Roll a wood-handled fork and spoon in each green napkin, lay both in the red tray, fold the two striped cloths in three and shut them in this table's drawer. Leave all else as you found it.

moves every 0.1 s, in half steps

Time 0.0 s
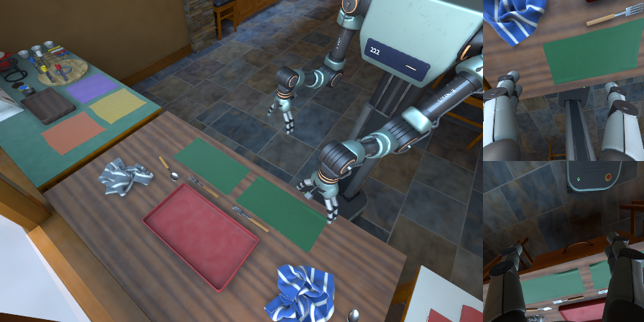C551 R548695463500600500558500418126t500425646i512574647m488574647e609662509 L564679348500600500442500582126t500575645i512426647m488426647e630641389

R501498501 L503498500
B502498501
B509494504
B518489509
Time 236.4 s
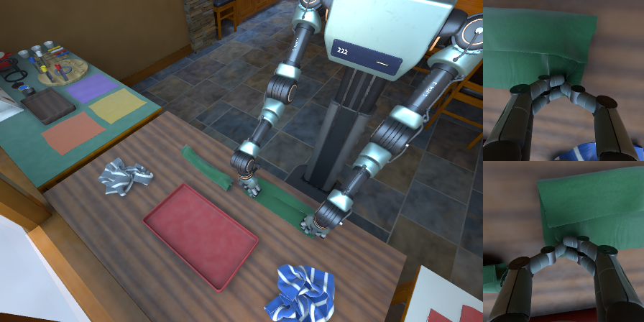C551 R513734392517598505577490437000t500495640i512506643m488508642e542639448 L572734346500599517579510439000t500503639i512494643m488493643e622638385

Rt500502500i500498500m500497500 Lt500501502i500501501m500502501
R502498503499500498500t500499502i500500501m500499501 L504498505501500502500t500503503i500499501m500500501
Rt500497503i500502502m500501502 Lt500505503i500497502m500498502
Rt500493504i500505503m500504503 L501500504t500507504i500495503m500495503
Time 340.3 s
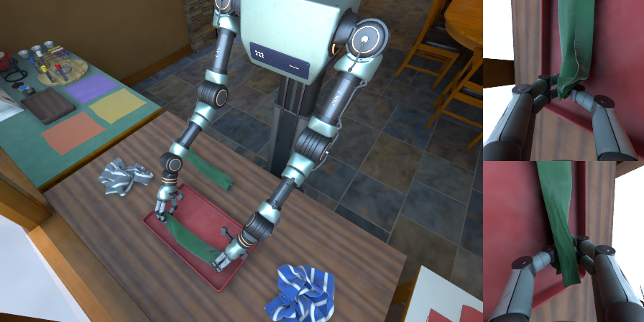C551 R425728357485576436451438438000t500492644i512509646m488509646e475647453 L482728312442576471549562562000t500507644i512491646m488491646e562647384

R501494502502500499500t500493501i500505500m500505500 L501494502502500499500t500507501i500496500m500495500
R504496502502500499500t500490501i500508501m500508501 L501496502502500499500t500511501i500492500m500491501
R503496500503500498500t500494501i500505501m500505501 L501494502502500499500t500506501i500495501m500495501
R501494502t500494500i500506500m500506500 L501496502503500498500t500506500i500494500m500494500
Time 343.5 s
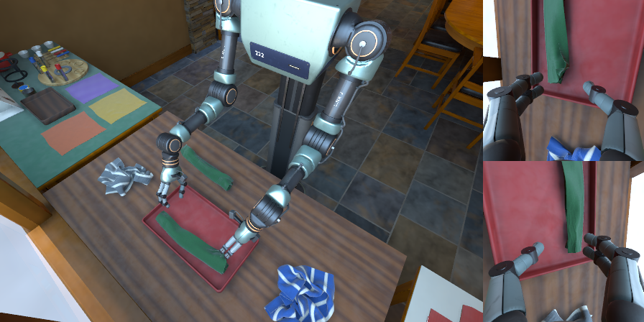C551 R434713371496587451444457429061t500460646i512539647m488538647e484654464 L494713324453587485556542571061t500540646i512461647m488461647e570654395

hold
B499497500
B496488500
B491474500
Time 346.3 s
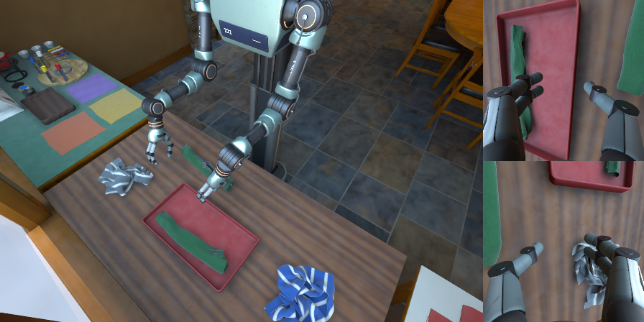C551 R413713426502591459441468426064t500459646i512539647m488540647e460656513 L470713379460591492559532574064t500541646i512461647m488461647e543655444

R553504565517502486500 L536504568516500485500
R552506563519500488500m500502500 L535506567518500484500i500498500m500498500
R552512563519500488500t500499500m500501500 L536512568518500484500t500501500
R552518563520500487500t500499500i500501500m500501500 L537518570518500484500t500501500
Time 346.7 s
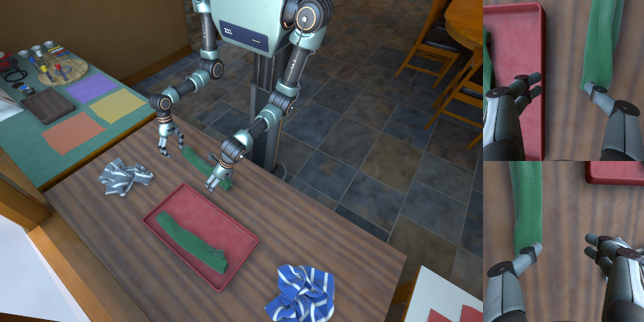C551 R424716439509595471438483423066t500458646i512541647m488541647e467657518 L478716393470595503561516577066t500542646i512459647m488459647e545657452

R552526566522500486500m500501500 L541526572518500484500i500499500m500499500
R550528560520500487500 L539528566516500485500
R532520538 L526522543510500490500
R512508516505500496500
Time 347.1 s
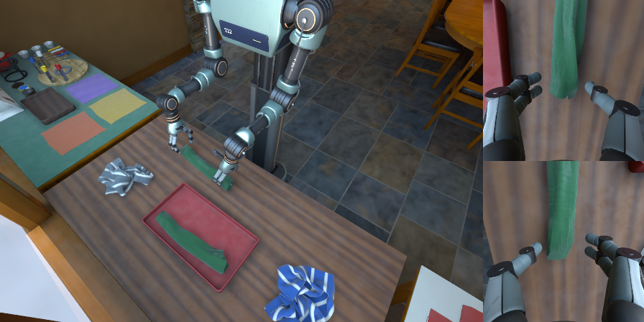C551 R433720449516597482437496422067t500457646i512541647m488542647e472658523 L484721404479597512562504578067t500543646i512458647m488458647e546658459

hold
hold
hold
hold
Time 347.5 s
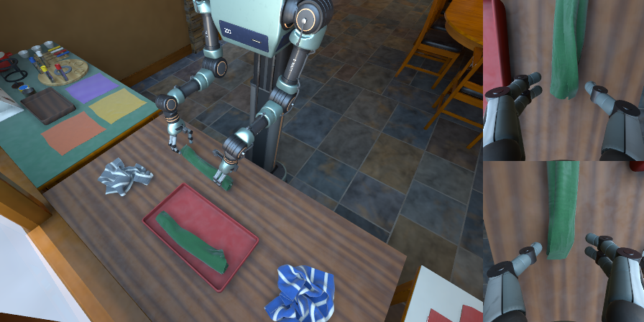C551 R432721449517597482437497422067t500457646i512541647m488542647e471658523 L484721404479597512562504578067t500543646i512458647m488458646e546658459

R502518503 L501518502
R505538503t500501500i500499500m500499500 L501538502t500499500i500501500m500501500
R504544505 L500544500
R501536502 L500534500500500500500
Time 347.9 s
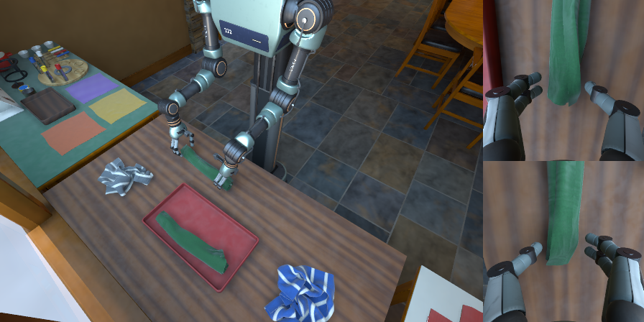C551 R433728450517597483437497422066t500458646i512541647m488541647e471658523 L484728404479597512562504578066t500542646i512459647m488459647e546658458

R501528502 L500526500
R501522502 L501522502
R501514502 L501516502
R501510502 L501510502
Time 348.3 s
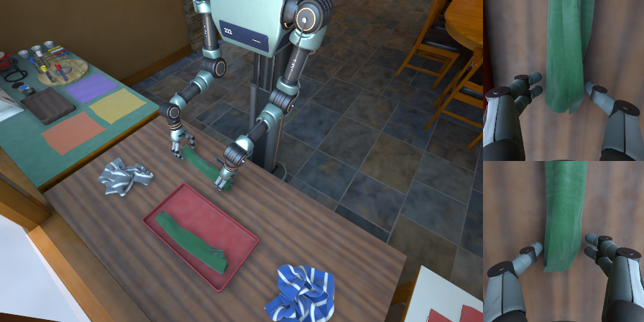C551 R433732450517597482437497422066t500458646i512541647m488541647e470658523 L484732404479597513562503578066t500542646i512459647m488459647e546658456

Rt500505500i500496500m500496500 L500504500t500495500i500504500m500504500
R500500500498500501500t500503500i500497500m500497500 Lt500497500i500503500m500503500
Rt500504500i500497500m500497500 Lt500496500i500503500m500503500
Rt500511498i500491499m500491499 Lt500489498i500509499m500509499
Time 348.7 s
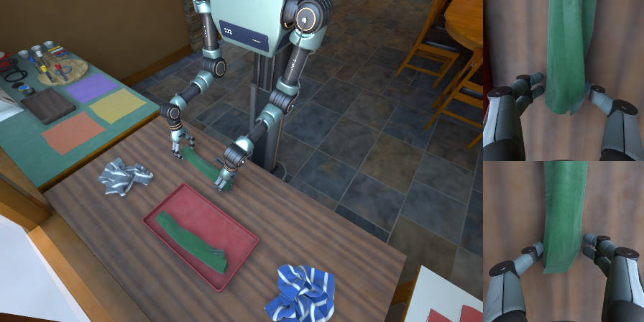C551 R433733450517597482437496422059t500462646i512538647m488538647e470658523 L484733404479597512562504578059t500538646i512462647m488462647e546657456

R501500502t500519496i500485498m500485498 L501498502498500501500t500498500i500502500m500502500
R501500502498500501500t500520495i500483497m500483497 Lt500492499i500507499m500507499
Rt500497502i500501501m500500501 Lt500501501i500502501m500502501
Rt500492503i500504502m500504502 L501498502t500495500i500504500m500504500
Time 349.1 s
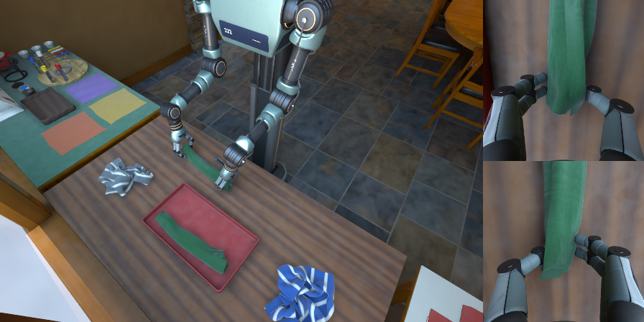C551 R433733450516597481437495422034t500475644i512526646m488526646e470658523 L484733404478597512562504578047t500532645i512468646m488468646e546658456

Ri500506502 L501500502498500501500t500500501
Rt500499501i500500501m500501501 Lt500493499i500505499m500505499
R501500502498500501500i500499500 Lt500486496i500511498m500511498
R500500500t500505499i500495499m500496499 Lt500478493i500517496m500517496
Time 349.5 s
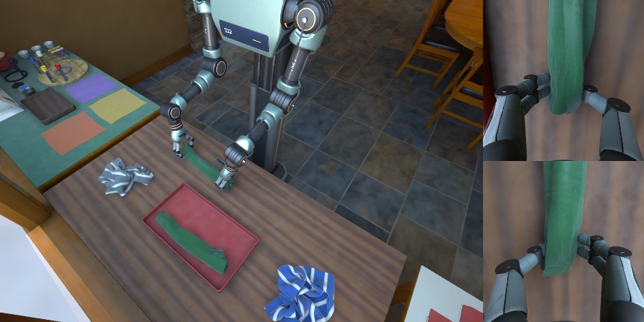C551 R433733450516597481437495422041t500470646i512529647m488529647e470658523 L484733404478597511562505578030t500522643i512475645m488475645e546658457

Rt500513497i500490498m500490498 Lt500481493i500516496m500516496
Rt500520494i500485496m500484496 L501498502498500501500t500491498i500509498m500509498
Rt500520493i500484496m500484496 Lt500500502i500501501m500503501
R501498502498500501500t500510497i500491498m500491498 Lt500505504i500497503m500500502
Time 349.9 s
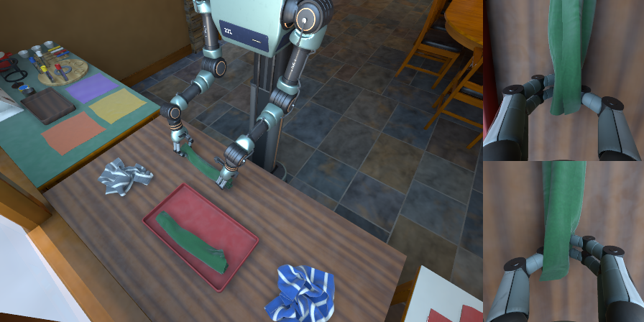C551 R433733450516597481437494422010t500488641i512516644m488515644e470658523 L484732404477597510562506578013t500513641i512484644m488481644e547658457

R501498502t500499502i500499501m500499501 L502502503t500504503i500498502
Rt500494504i500503502m500503502 L501500502498500501500t500500501i500501501m500502500
R500498500t500494504i500503502m500503502
R500498500498500501500t500497502i500501501 Lt500497499i500503499m500504499
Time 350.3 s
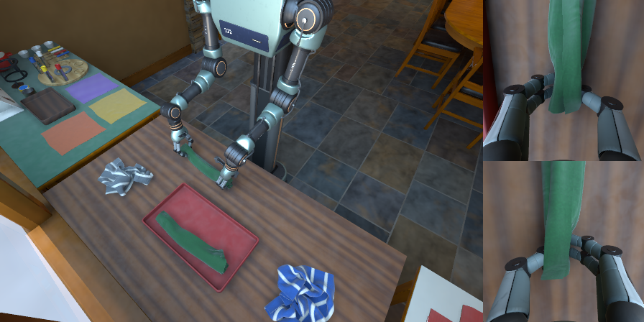C551 R433733449515597480437494422012t500486643i512515645m488515645e470658523 L484733404477597510562507578017t500516644i512483646m488482646e547658457

Rm500500501 Lt500495499i500505499m500505499
Rt500502500i500498500m500498500 Lt500494499m500506499
Rt500505498i500496499m500495499 L501500502498500501500t500494498i500506498
Rt500506498i500495499 Lt500493498i500506498m500507498
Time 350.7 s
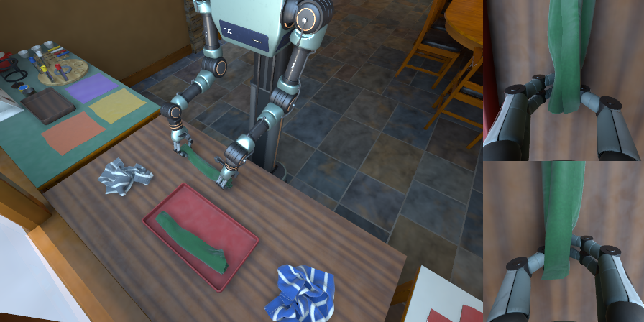C551 R433733449515597479437493422009t500487643i512514645m488513645e471658524 L484732404477597510562507578013t500514643i512484645m488484646e547658458

R500500500498500501500i500495499m500496499 Lt500492497i500507498m500508498
Rt500503499m500497499 Lt500491497i500507498
Rt500503500 Lt500491497i500508498m500508498
Ri500497500m500497500 L500504500498500501500t500490496i500508497m500509497
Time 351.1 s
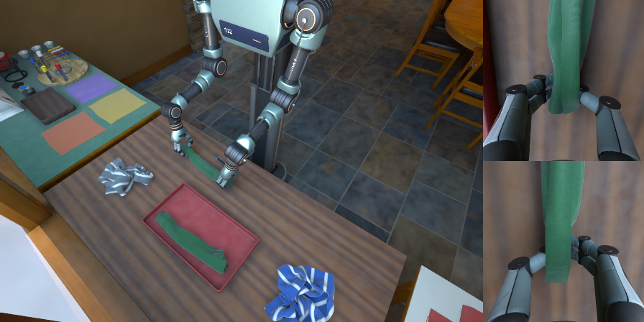C551 R433733449514597479438492422002t500491642i512510645m488511644e471658524 L484732404477597509562508578010t500512643i512486645m488485646e547658458

Lt500489496i500509497
R501498502498500501500t500503499i500496499m500496499 L501502502i500510497m500510497
Rt500504499m500496499 Lt500490496i500509497m500510497
Ri500496499 Lt500489495i500510496m500511496
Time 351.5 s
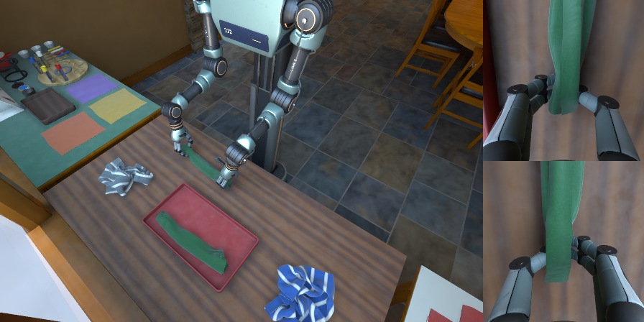C551 R433733449514597478438491422002t500491643i512510645m488510645e471658524 L484733404476597509562508578005t500510642i512487645m488487645e547658458

Rm500495499 Lt500488495i500511496
Rt500505499 Lt500487494i500512495m500512495
Rt500505498i500495498 Lt500486494m500513495
Rm500495498 Li500513495
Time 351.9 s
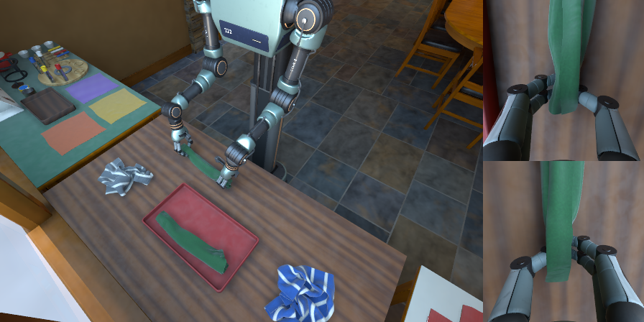C551 R433733449514597478438491422001t500491644i512510646m488510646e471658524 L484733404476597509562508578005t500510643i512488645m488487645e547658458

Rt500506497i500494498m500494498 Lt500485493
Lm500514495
hold
Rt500507498i500494498m500493498
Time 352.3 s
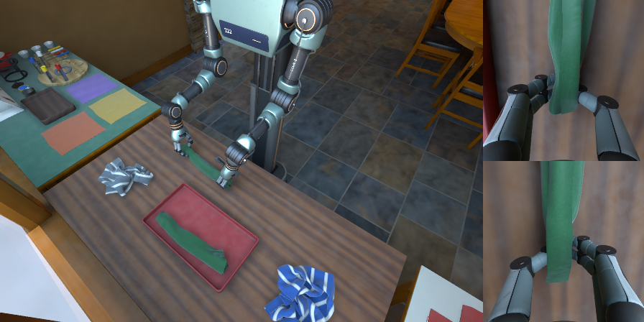C551 R433733449514597478438491422001t500491644i512509646m488510646e471658524 L484733404476597509562508578005t500510643i512488645m488488646e547658458

R500496500498500501500t500507497 L500498500498500501500i500514495m500514494
R500494500496500501500i500493497m500493497 L502494499498500504500
R500490500496500501500t500507497i500494498m500493497 L503490500497500505500
R498486501496500501500t500506498 L503486500497500505500t500486494i500512496m500512495
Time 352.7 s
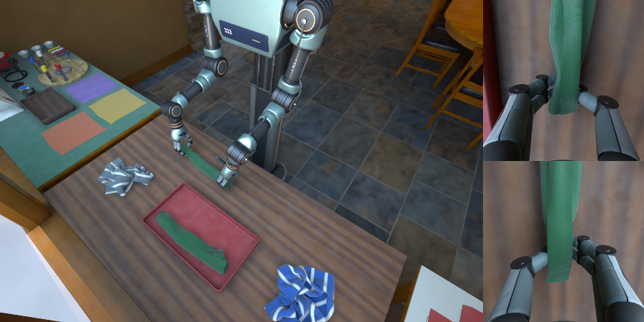C551 R432732449513596476438489423001t500492644i512510646m488510646e472658525 L484732404474596507562511578005t500510643i512489645m488488646e549658459

R497482500494500502500m500494498 L501482502497500505500t500488495i500509496m500510496
R497480500494498502500 L502480499497500505500t500486494i500511496m500512496
R496478498494498502500t500507497 L502478499498500504500t500484492i500513494m500514494
R496478498m500493497 L502478499498500504500t500483491i500514494
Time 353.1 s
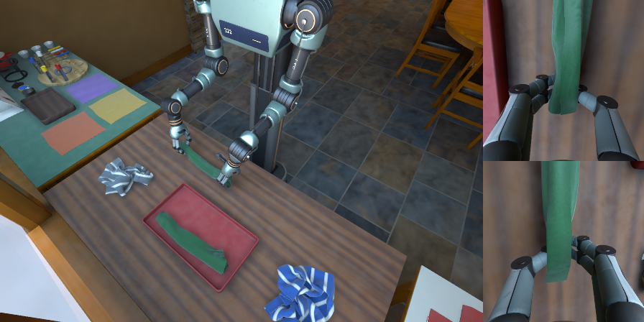C551 R431728448512595472438485423001t500492644i512510646m488510646e472658527 L484728403471595506562514577005t500510644i512489646m488488646e550658461

R496478498496500501500 L500476500497500505500m500515494
R496474495494500502500 L503476500497500505500
R495472497489500506500 L502472499495500509500
R496470495486500508500 L502470499490500513500m500514494
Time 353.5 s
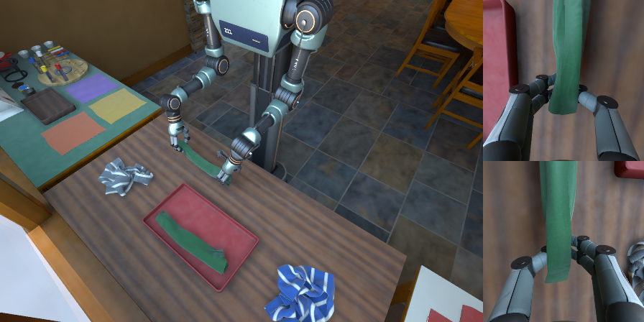C551 R430723447509594467439479424001t500492644i512510646m488510646e473658528 L484723403466594502561520577005t500510644i512489646m488488646e552658463

R495468497482500509500 L499466498487502515500t500482491
R495462494482498509500 L498462497487502515500t500484493i500512495m500513495
R493460495483498511500 L498460494487500515500t500482491i500514494m500514494
R494460492485500510500 L496462495488500514500t500487494i500510496m500510496
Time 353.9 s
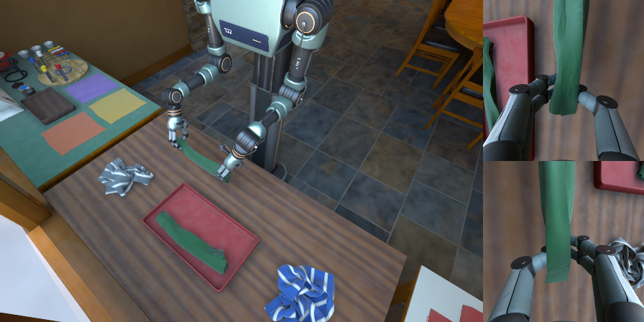C551 R429715446503590456442466426001t500492644i512510646m488510646e476658533 L483715402456590494559534574005t500510644i512489646m488488646e557658468

R496474495489500506500 L498474497492500509500t500490495i500508497m500508497
L500488500t500493497i500505498m500506498
hold
hold
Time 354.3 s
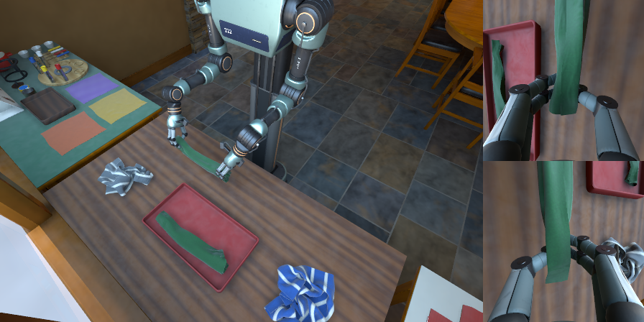C551 R428713445502588453442463427001t500492644i512510646m488510646e477658534 L483713401454588492558537573006t500511644i512489646m488488646e558658469

L501498502
hold
hold
L503500500
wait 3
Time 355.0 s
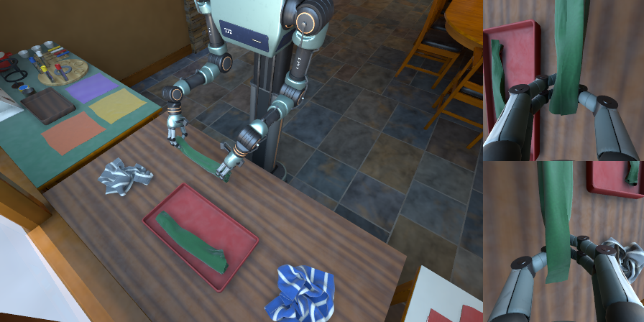C551 R428713445502588453442463427001t500492644i512510646m488510646e477658534 L483713401454588492558537573006t500511644i512489646m488488646e558658469

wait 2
B500501500
B500502500
B500503500
B500504500
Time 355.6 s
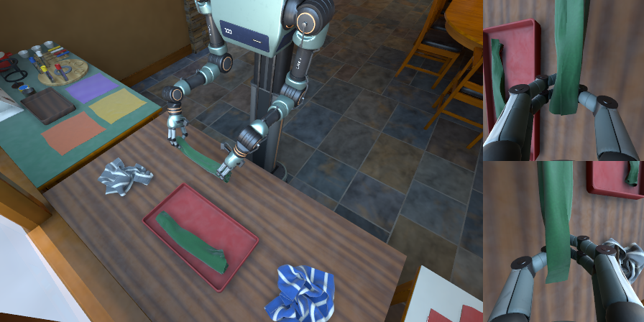C551 R429713445502588453442463427001t500492644i512510646m488510646e478658534 L483713401454588492558537573006t500511644i512489646m488488646e559658469

B500505500
B500506500
B500507500
B500507500
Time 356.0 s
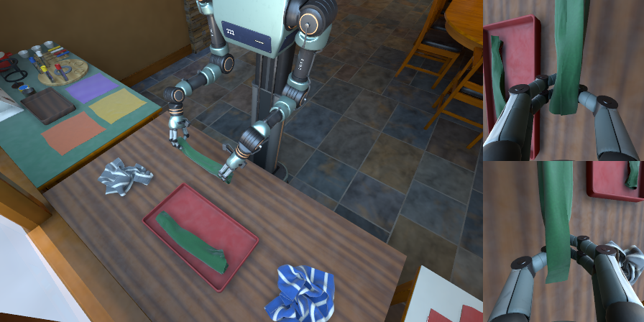C551 R431713443502588453442463427001t500492644i512510646m488510646e479658532 L485713399454588492558537573006t500511644i512489646m488488646e561658467

B500508500
B500509500
B500510500
B500510500
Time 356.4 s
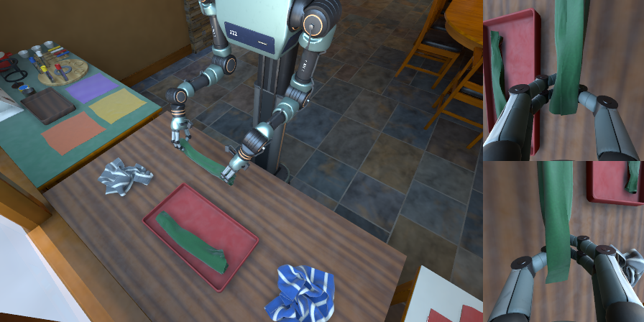C551 R434713441502588453442463427001t500492644i512510646m488510646e482658530 L488713397454588492558537573006t500511644i512489646m488488646e563658465

B500510500
B500511500
B500511500
B500511500
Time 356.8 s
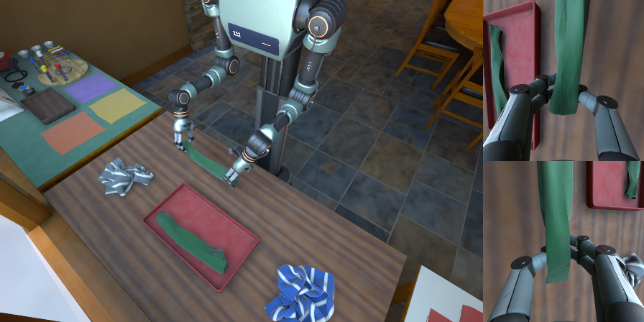C551 R437713438502588453442463427001t500492644i512510646m488510646e486658527 L492713394454588492558537573006t500511644i512489646m488488646e567658462

B500511500
B500512500
B500512500
B500511500
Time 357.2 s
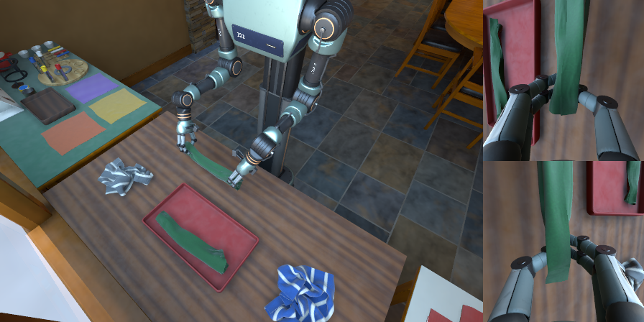C551 R441713435502588453442463427001t500492644i512510646m488510646e489658525 L496713391454588492558537573006t500511644i512489646m488488646e571658459

B500510500
B500510500
B500510500
B501510500
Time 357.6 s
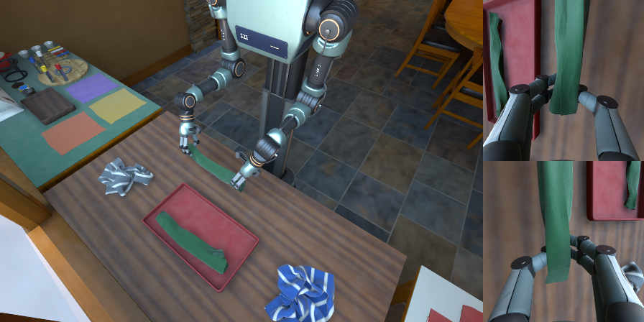C551 R444713432502588453442463427001t500492644i512510646m488510646e493658522 L499713389454588492558537573006t500511644i512489646m488488646e574658457

B501509500
B500508500
B500507500
B500507500
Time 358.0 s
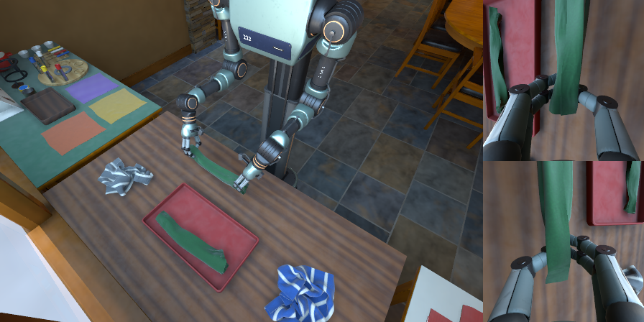C551 R447713430502588453442463427001t500492644i512510646m488510646e495658520 L501713386454588492558537573006t500511644i512489646m488488646e577658454

B500506500
B500505500
B500504500
hold
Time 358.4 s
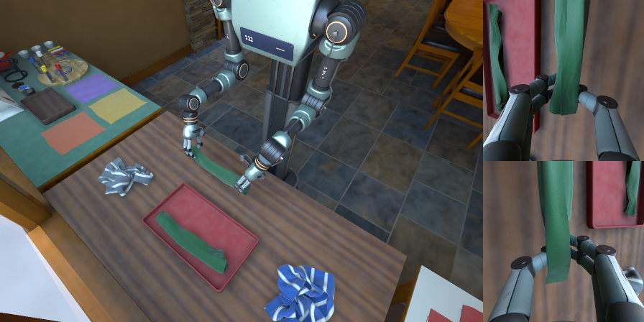C551 R448713429502588453442463427001t500492644i512510646m488510646e497658518 L503713385454588492558537573006t500511644i512489646m488488646e578658453

B500501500
hold
B500501500
B500502500
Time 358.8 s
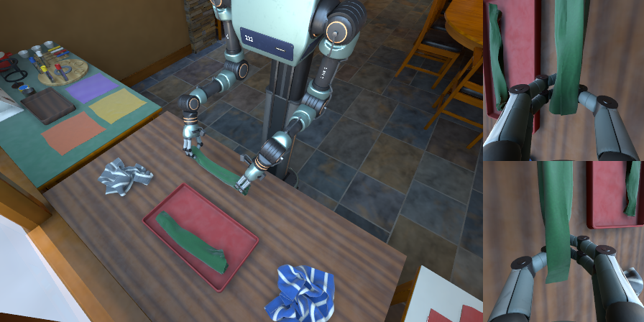C551 R448713429502588453442463427001t500492644i512510646m488510646e497658518 L503713385454588492558537573006t500511644i512489646m488488646e579658453

B500503500
B500503500
B500504500
B500505500
